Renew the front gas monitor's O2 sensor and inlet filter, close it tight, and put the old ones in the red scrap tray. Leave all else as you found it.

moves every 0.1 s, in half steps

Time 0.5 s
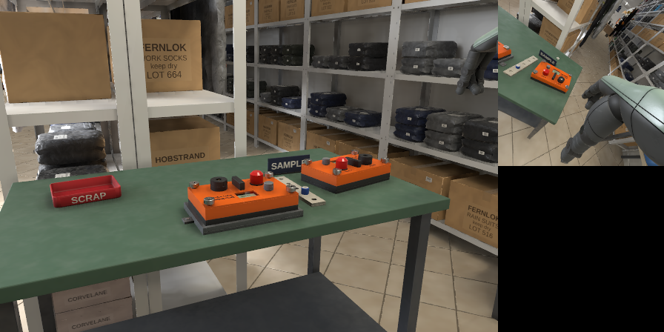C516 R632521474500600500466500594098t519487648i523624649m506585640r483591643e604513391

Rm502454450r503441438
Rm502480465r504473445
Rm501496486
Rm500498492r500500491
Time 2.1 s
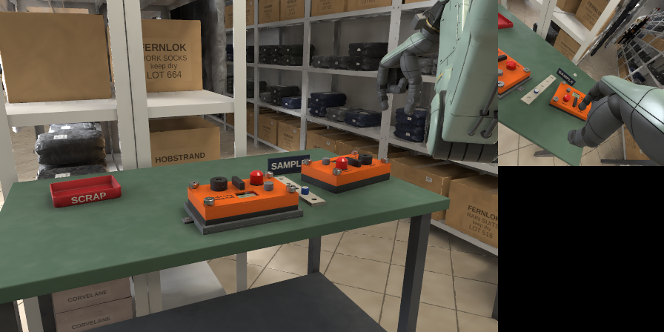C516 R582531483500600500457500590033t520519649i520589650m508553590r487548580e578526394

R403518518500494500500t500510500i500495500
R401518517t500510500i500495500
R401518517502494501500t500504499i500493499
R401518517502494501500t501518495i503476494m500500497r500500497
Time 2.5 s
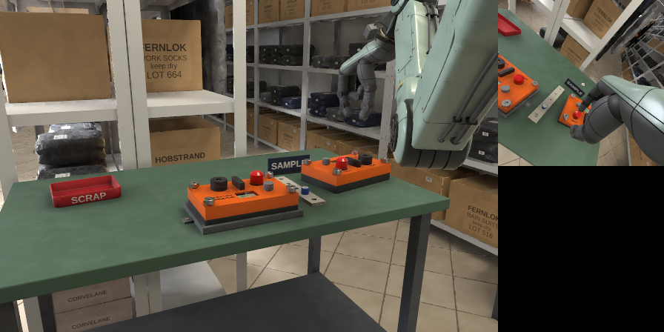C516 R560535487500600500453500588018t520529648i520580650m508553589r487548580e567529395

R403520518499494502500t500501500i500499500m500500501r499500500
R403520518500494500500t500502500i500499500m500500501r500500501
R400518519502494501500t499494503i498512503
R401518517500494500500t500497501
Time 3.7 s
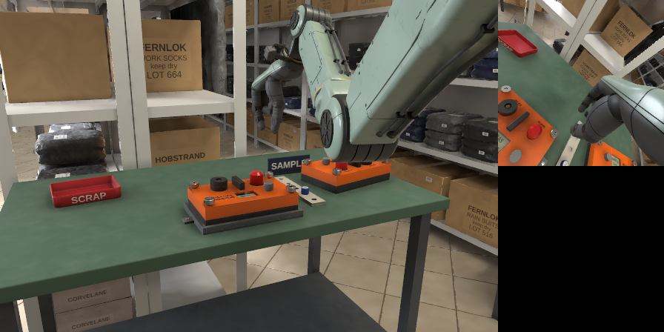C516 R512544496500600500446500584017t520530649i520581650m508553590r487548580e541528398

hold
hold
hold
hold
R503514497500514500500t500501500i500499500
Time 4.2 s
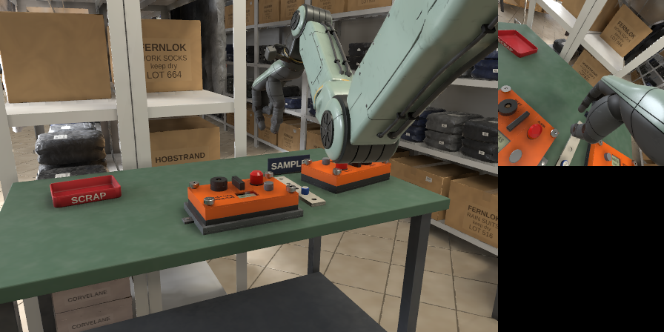C516 R512545496500600500447500585017t520530649i520581650m508553590r487548580e541528398

R505530491500530500500
R505542487500540500500
R505548487501546498500
R504548489501546498500
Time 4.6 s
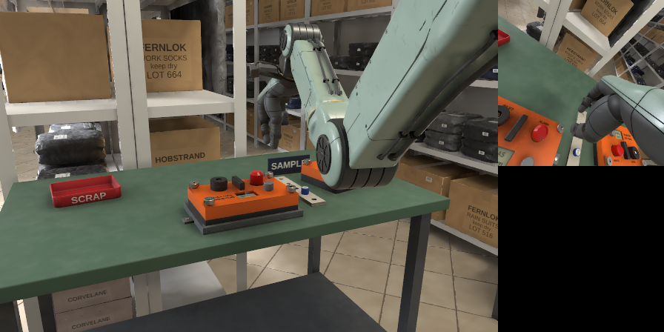C516 R513554493500600500476500597016t520531649i520580650m508553590r487548580e539535391

R504544489500542500500
R506540490500538500500
R504532491501530498500
R502518494501516498500
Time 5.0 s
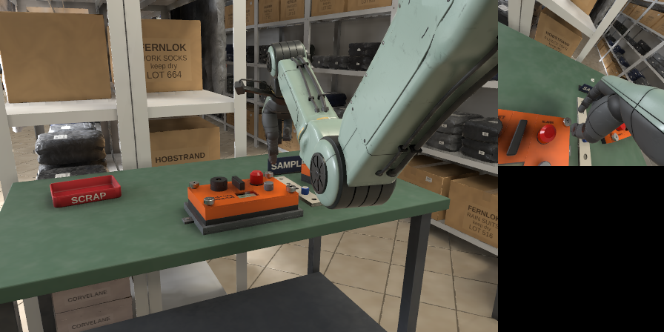C516 R515562491500600500502500600016t520531649i520580650m508553590r487548580e536540385

hold
hold
hold
hold
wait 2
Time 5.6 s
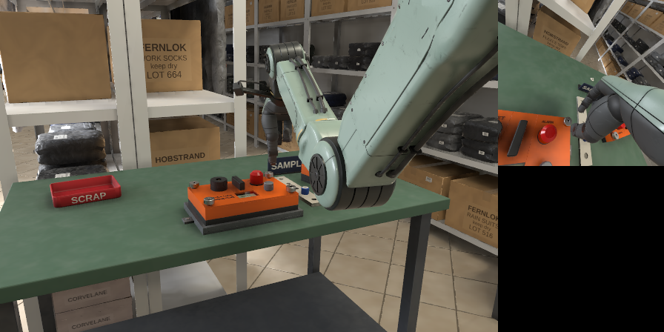C516 R515562491500600500503500600016t520531649i520580650m508553590r487548580e536541384

R494522498500502500500
R488544498
R491546496498500499500
R496532499
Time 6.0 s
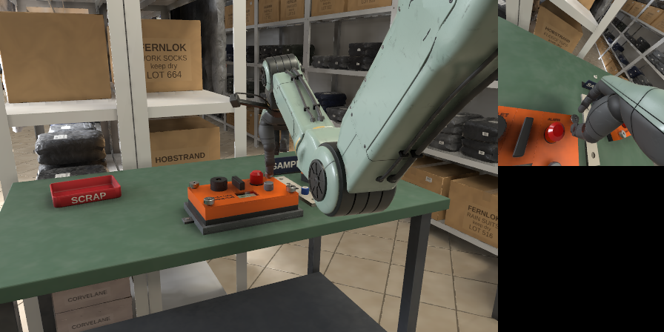C516 R513570491500600500503500600016t520531649i520580650m508553590r487548580e535542382

R500524500
R500520500
hold
R501510498
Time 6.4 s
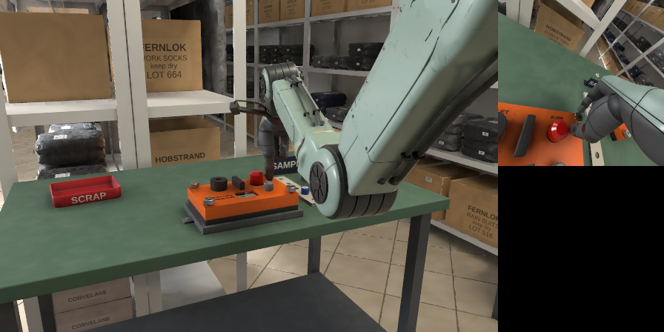C516 R513573491500600500503500600016t520532648i520580650m508553590r487548580e535543381

hold
hold
R498502499
R499498497t500501500i500498500
R499496497t500504500i501494500
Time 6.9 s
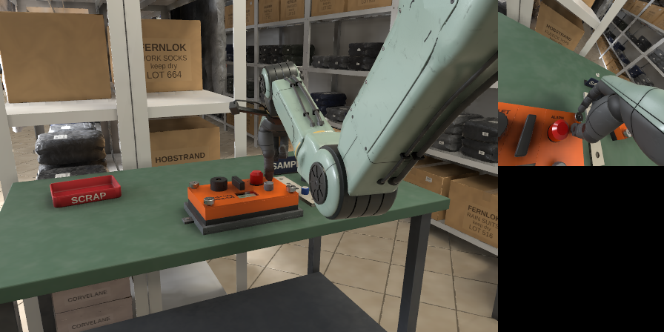C516 R513573490500600499504501600015t519532648i520580650m508553590r487548580e535543381

hold
R500498500t500504500i501494500
Rt500503500i500499499
Rt500503500i500500499
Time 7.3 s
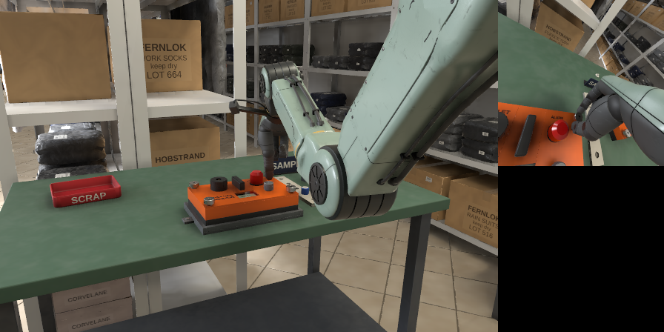C516 R513572490500600500503500600009t520537648i521576651m508553590r487548580e535543381

Rt500504500
Rt500503499i500494499
Rt501513496i502483495m500500497r500500497
Rt502523492i504473491m500499496r500500496
R500500500500496500500t503526490i505472489
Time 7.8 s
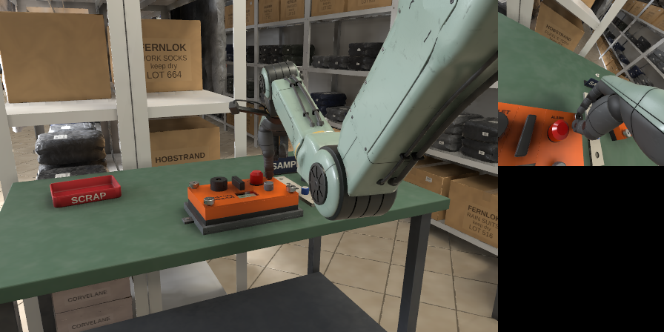C516 R512572491500600500503500600005t520539648i521574650m508552587r487548577e535543381

R501498498500470500500t503527490i505472489m500500496r500500496
R501498498500442500500m500500496
R503498499500432500500m500500496r500500497
R502498501499430502500m500500496r500501497
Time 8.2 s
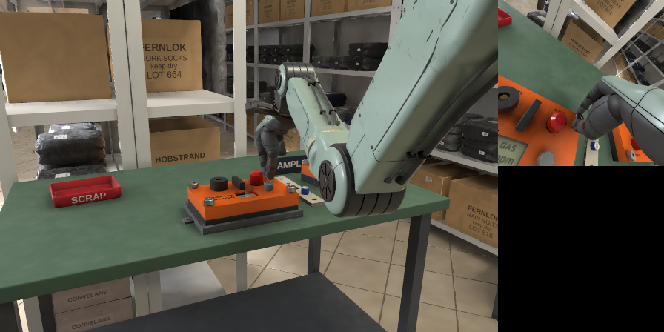C516 R512572490501600500468501595004t520540648i521573650m508552583r487548573e539542383

R502500501499430502500
R502498501501438503500m500500496r500501497
R502498501501464503500
Rm500501497r500501497
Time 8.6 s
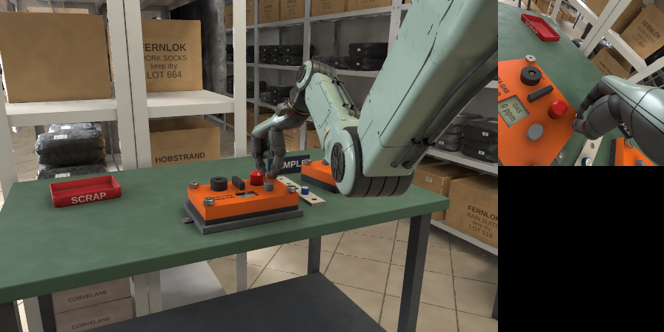C516 R512572490500600500432500573004t520539648i521572650m508552578r487550570e544538389

hold
Rt502526490i504475490m500501498r500501498
Rt501516495i502485495
Rt500504499i501496499m500500501r500500501
R499498497t500499500i501500500m500499501
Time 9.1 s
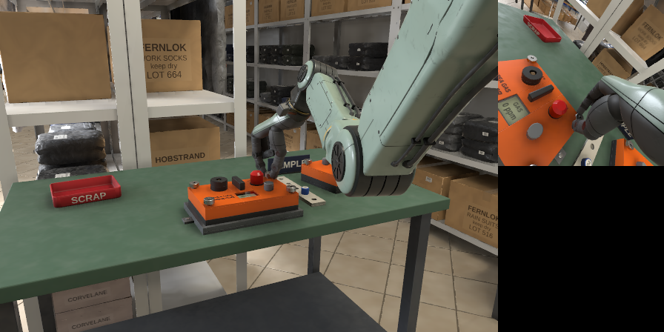C516 R512572490500600500432500573006t520539648i521573650m508554576r487551568e544538389

R490498481i500501500
R480500473498500499500
R478500489
R488498519t500499500m500500502r500499504
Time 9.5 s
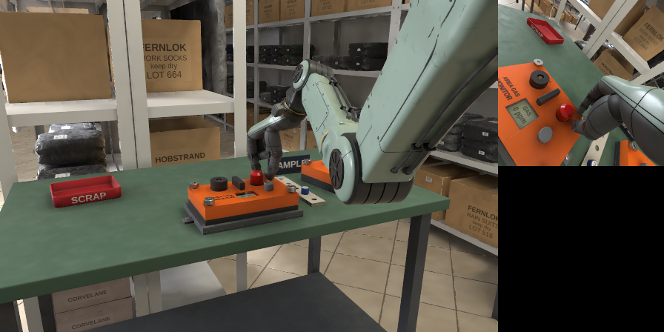C516 R509572487500600500432500573006t520538648i521574650m508553577r487551569e543539387

R519500544i500501500m500499508r500499506
R547502544500500500500t500498500r500499507
R547500518t495501500r500499505
R520500486t495504499m500500503
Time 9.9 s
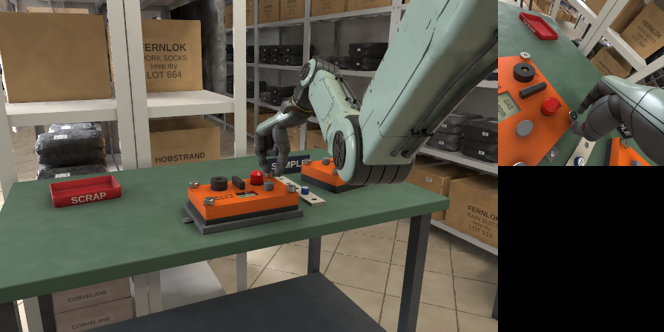C516 R516572494500600499432500573009t520536649i521575650m508552584r487549576e545535392

R480502458t499501500m500500503r500499502
R451500455r500500502
R454502480m500501502
R482500514m500501502
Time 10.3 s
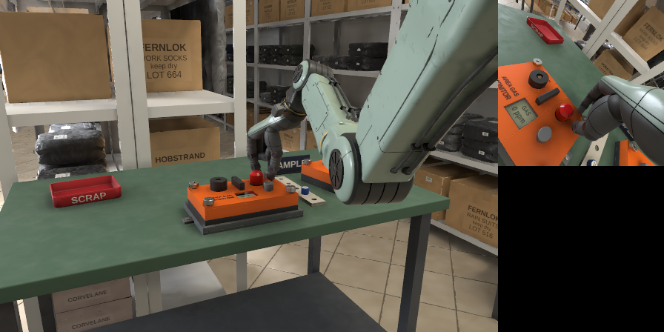C516 R509572487500600500432500573008t519536648i521576650m508552587r487549579e543539387

R522498543r500500501
R549500545
R544498519
R517498485
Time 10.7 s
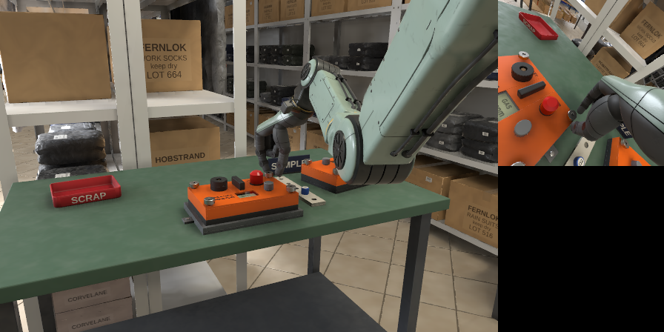C516 R516572494500600499432500573009t520536649i521575650m508552589r487549580e545535392

R478500457m499500501
R453500454i499500500
R457502479
R481500516
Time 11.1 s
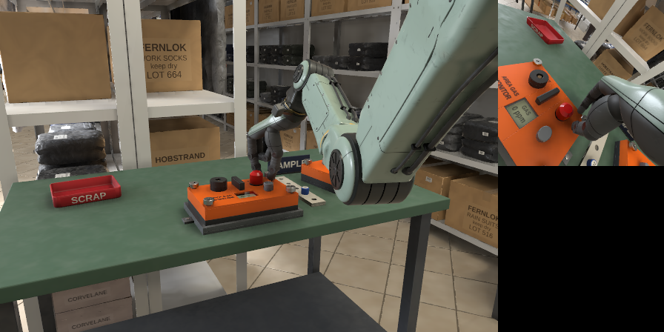C516 R509572487500600500432500573009t519536649i521576650m508552590r487549580e543540387

R521498545
R547502544
R545498517
R519498484t498504499
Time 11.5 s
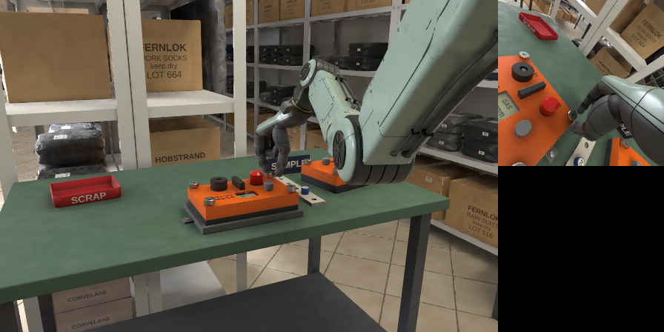C516 R516572494500600499432500573009t520536649i521576650m507552590r487549580e545535392

R478500457t500501500
R451500455
R454502480
R482500514
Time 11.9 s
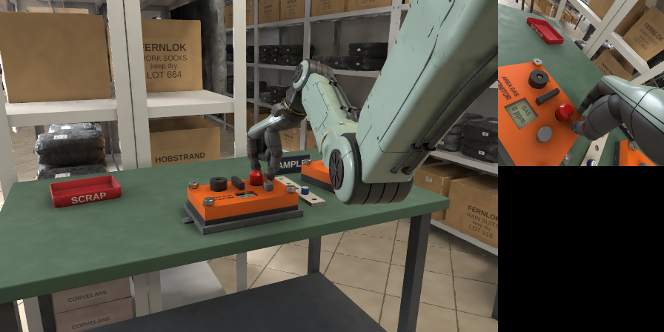C516 R509572487500600500432500573009t520537649i521576650m507552590r487549580e543539387

R524498544
R549502545
R544498519
R517498485t498503499
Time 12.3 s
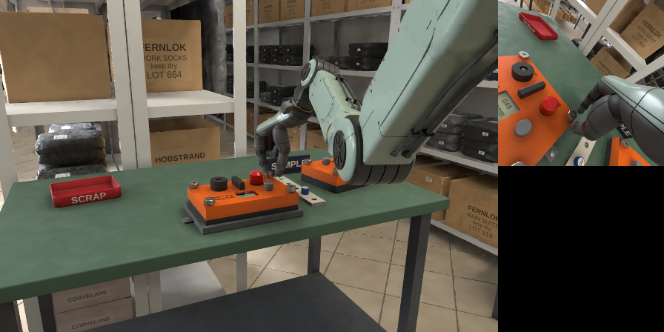C516 R516572494500600499432500573009t520536649i521576650m507552590r487549580e545535392

R478500457
R453498454
R456502481
R481502516
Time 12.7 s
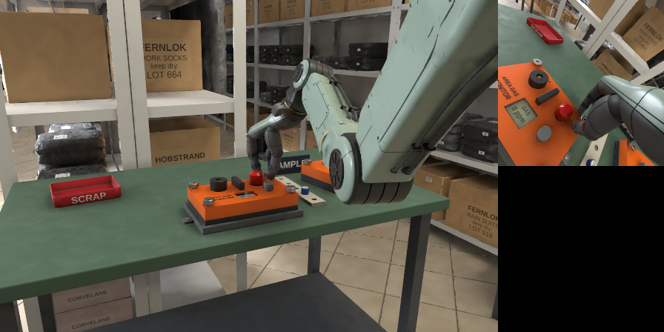C516 R509572487500600500432500573008t520537648i521576650m507552590r487549580e543539387

R522500543
R547500544
R544498519
R518498486t497503500
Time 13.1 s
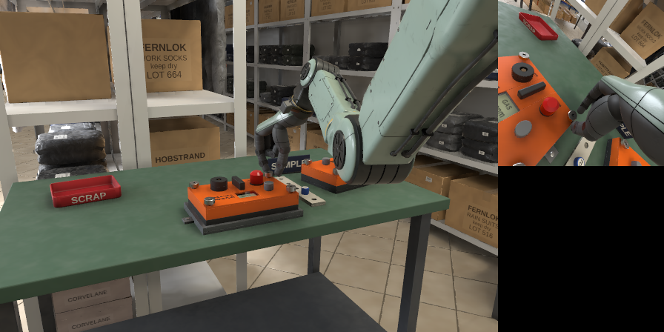C516 R516572494500600499432500573009t520536648i521576650m507552590r487549580e545535392

R481500456t500501500
R453498454
R454502480
R479500515
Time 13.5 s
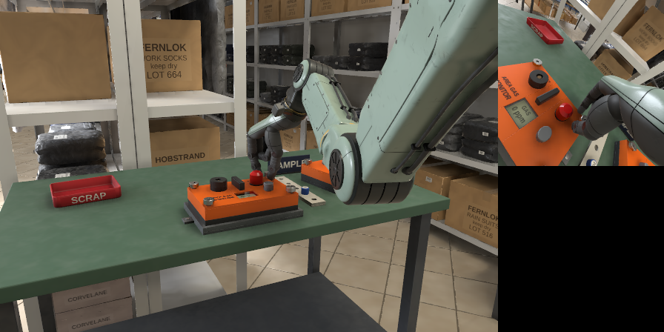C516 R509572487500600500432500573008t520537649i521576650m507552590r487549580e543539387

R522500543i500499500
R549502545
R546498520
R518498486t497503499
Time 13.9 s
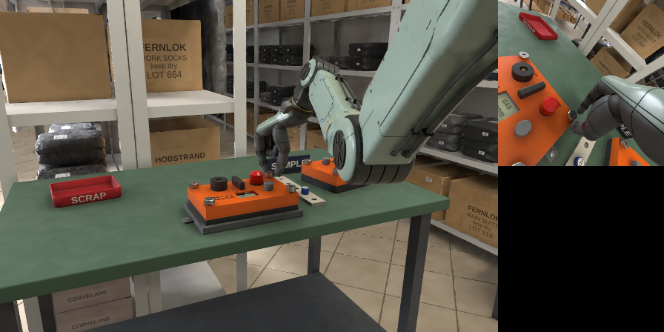C516 R516572494500600499432500573009t520536649i521576650m507552590r487549580e545535392

R479500455
R452498453
R454502480
R481500516
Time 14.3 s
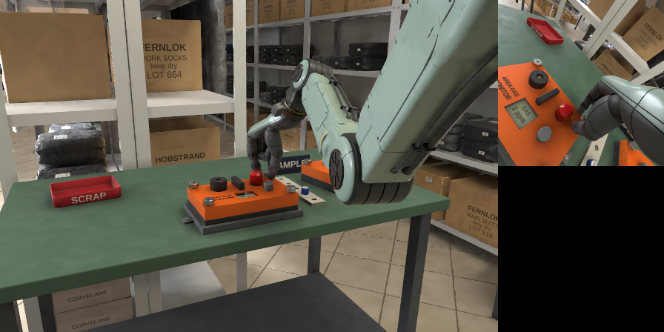C516 R509572487500600500432500573008t519537648i521576650m507552590r487549580e543539387

R524498544
R549502545
R544498519t497502500
R517498485
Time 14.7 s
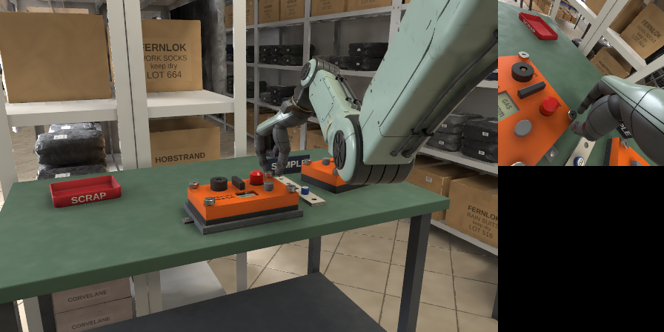C516 R516572494500600499432500573009t519536648i521576650m507552590r487549580e545535392

R478500457
R453500454
R457502479
R481500516
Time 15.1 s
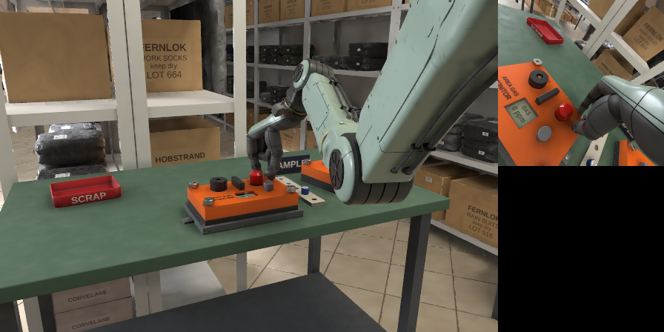C516 R509572487500600500432500573008t519537649i521576650m507552590r487549580e543540387

R521498545
R547502544
R545498517
R518498486
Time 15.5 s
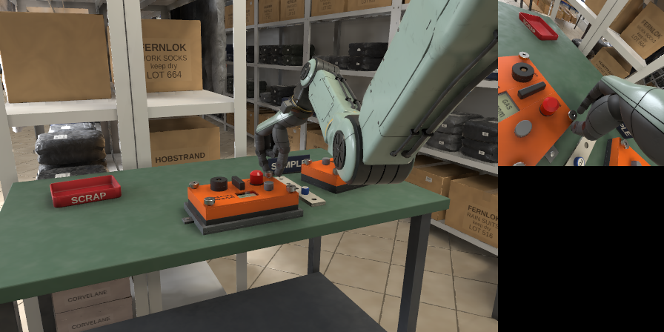C516 R516572494500600499432500573009t519536649i521576650m507552590r487549580e545535392

R480500458
R452498453
R454502480
R481502516
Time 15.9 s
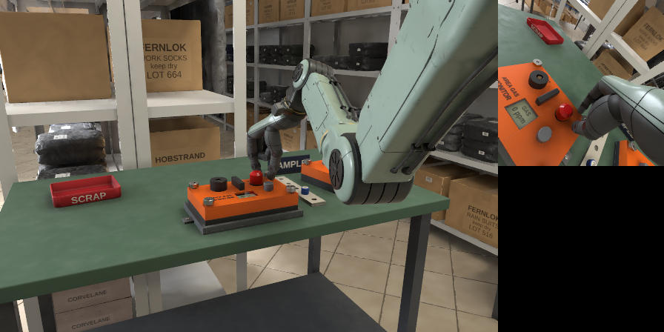C516 R509572487500600500432500573009t519536649i521576650m507552590r487549580e543539387

R522500543
R549500545
R546498520
R518498486
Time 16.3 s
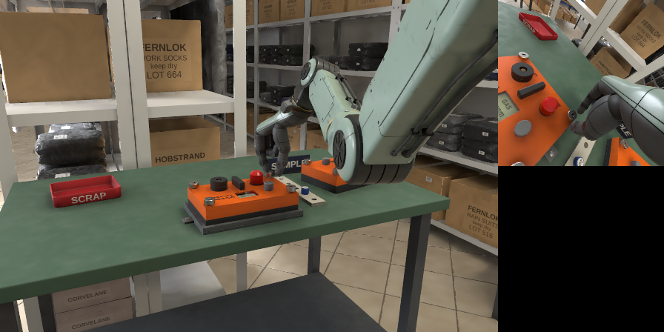C516 R516572494500600499432500573009t519536649i521576650m507552590r487549580e545535392

R479500455
R452498453
R454502480
R481500516
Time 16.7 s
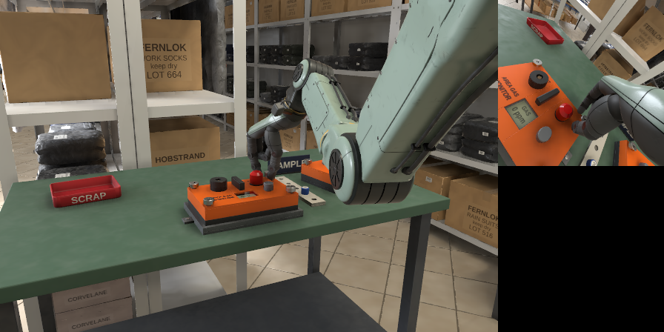C516 R509572487500600500432500573009t519536649i521576650m507552590r487549580e543539387

R524500544
R546502548
R533498532
Rt498504499
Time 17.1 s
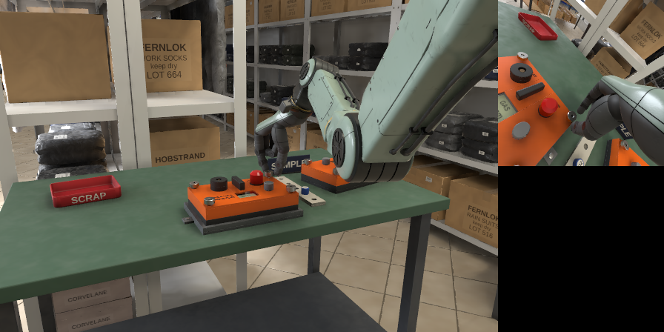C516 R515572495500600499432500573009t519536649i521576650m507552590r487549580e545533393

Rt500501500
hold
hold
hold
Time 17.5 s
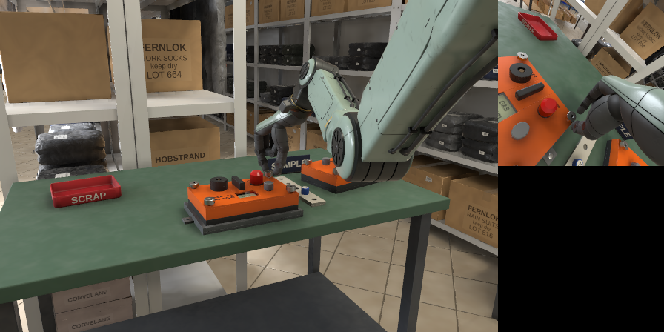C516 R514572495500600500432500573008t519537649i521576650m507552590r487549580e545534393

R502500501
hold
hold
R511500489
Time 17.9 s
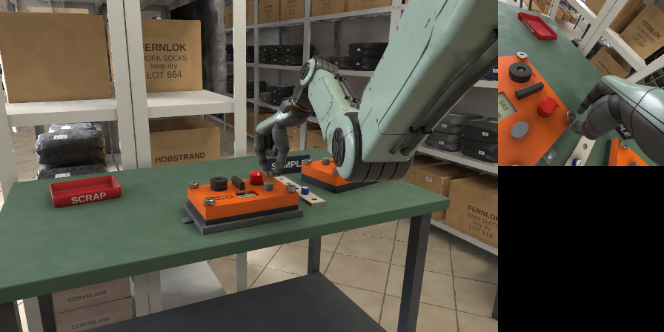C516 R515572495500600500432500573008t519537649i521576650m507552590r487549580e545534393

R516500476
R487500461
R455500455
R450502474
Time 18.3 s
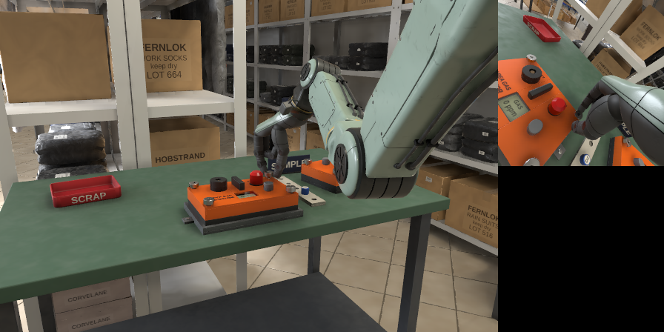C516 R512571488500600500432500573010t519537649i520580651m507553590r487549580e544539387

R472502506i501495499
R513498537i500499500
R546500548
R548498525
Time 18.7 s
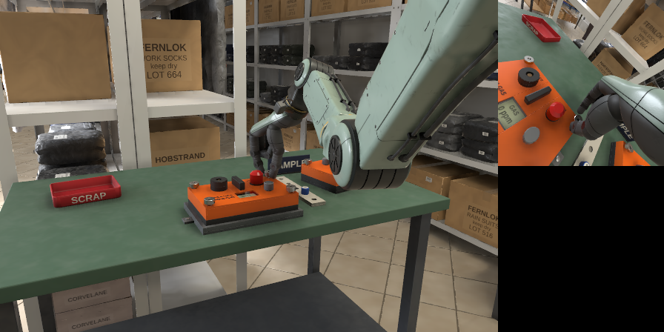C516 R513572493500600499432501573011t522534650i521576650m507552590r487549580e544535392

R526498493t497504499
R485500462t499501500
R452498452
R453502473
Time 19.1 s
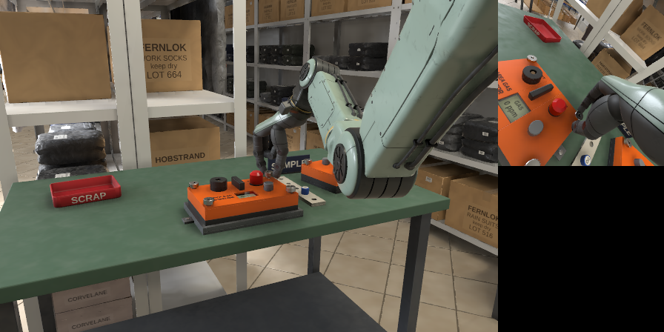C516 R512571488500600500432500573010t519537649i520579651m507553590r487549580e544539387

R476502508i501496499
R515500540
R546500548
R548498525t498502499i500501500
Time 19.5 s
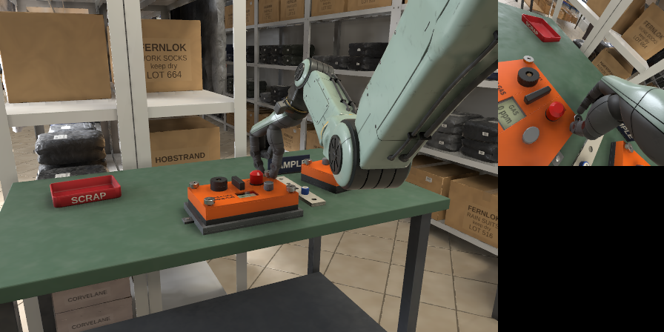C516 R513572493500600499432501573011t520534650i521575650m507552590r487549580e544535392

R525498490t498503499
R485500460t500501499
R454498452
R454502476i500497499
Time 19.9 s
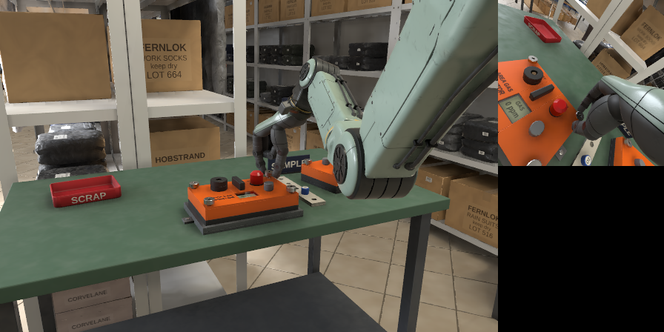C516 R512571488500600500432500573009t519537648i521578651m507553590r487549580e544539387

R475502510
R515500540
R544500547t500498500i499501500
R540498520
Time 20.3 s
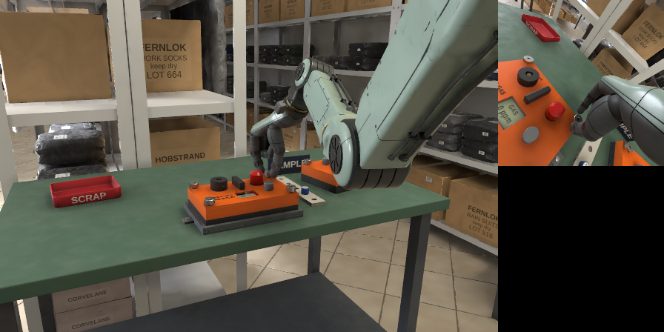C516 R513572493500600499432501573011t520534649i521576650m507552590r487549580e544535392

R515500484i500501500
R492502476
R482498486
R487500495i500499500
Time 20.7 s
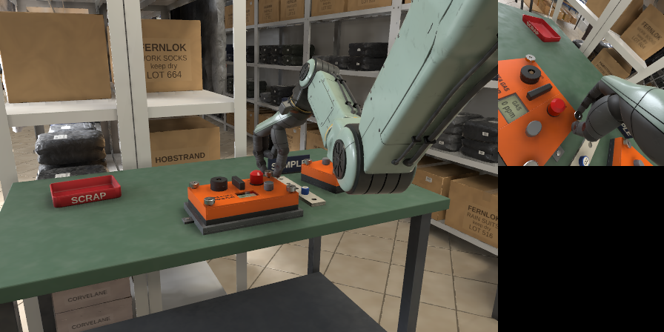C516 R513571490500600500432500573011t520535648i521578650m507553590r487549580e544537389

hold
hold
Ri500499500
Rt500504500i500495500
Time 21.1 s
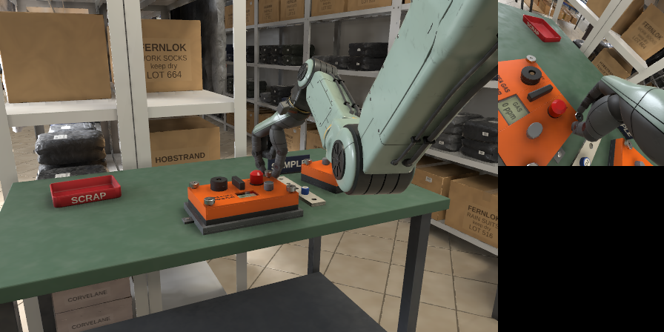C516 R513572490500600500432500573010t519535648i521577650m507553590r487549580e544537389

hold
Ri499500500
Rt500499500i500498499
Rt500503499i501493498m500500499r500500499
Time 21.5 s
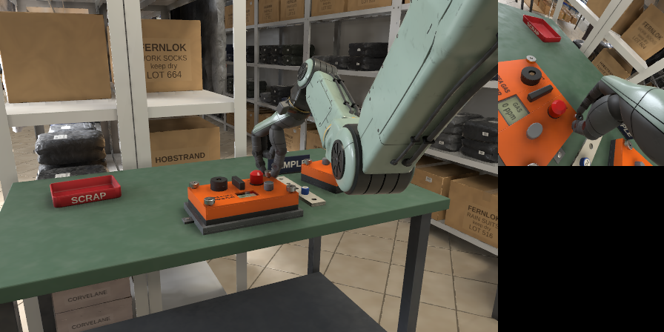C516 R513572490500600500432500573007t520538648i521576650m507553590r487549580e544537389

Rt501508498i502488497m501500496r500500496
Rt501512497i502485496
Rm500500496r500500496
Rm500500496r500500497
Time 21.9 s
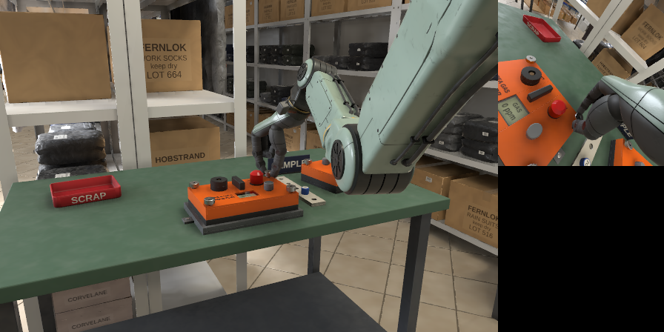C516 R513572491500600500432500573005t520539648i521574650m508553586r487549575e544537389

Rm500500496r500500497
Rm500500496r500500497
Rm500500496r500501497
hold
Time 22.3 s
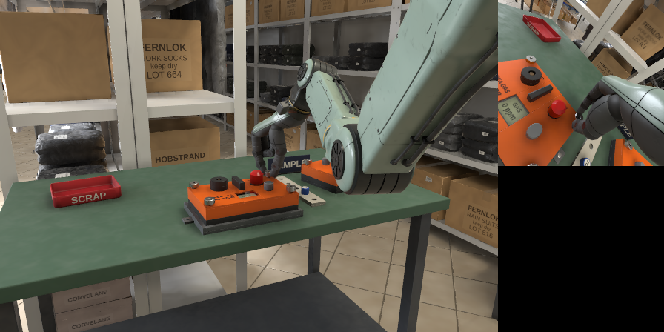C516 R513572491500600500432500573005t520539648i521574650m508553581r487549571e544537389

R500496500m500500497r500501497
R500492500m500500497
R501484498
R500480504t500507498i501491497m500501498r499501498
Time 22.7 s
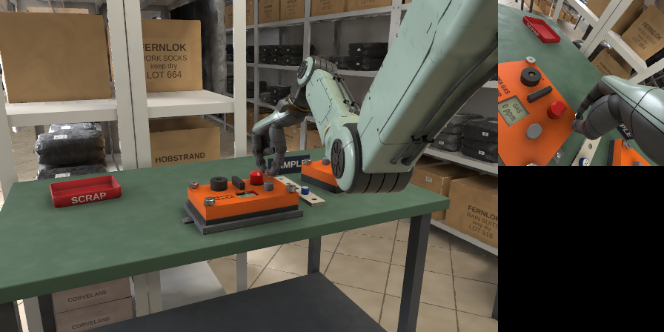C516 R513570490500600500432500573005t520539648i521574650m508553577r487550569e544537390

R499488536t500503499i501494498r499502499
R496502565m500500501r500501500
R496514571t501506498i501494498r500500501
R495524562t501508498i501493498m500500501
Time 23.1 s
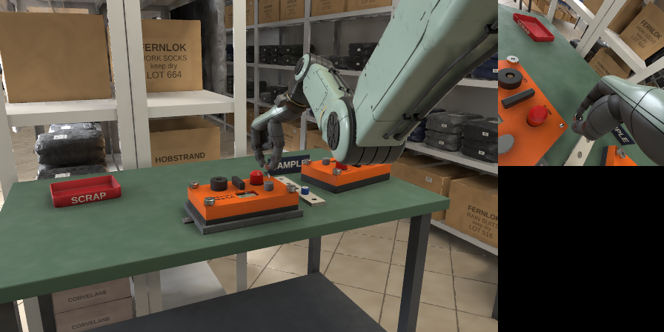C516 R512570502500600499432501573007t520537648i521573650m508553577r486551568e543527399

R497536546t501509498i501491498m500501499
R499558525t501510497i502490497r500501499
R500568511t501511497i502488497
R500550504
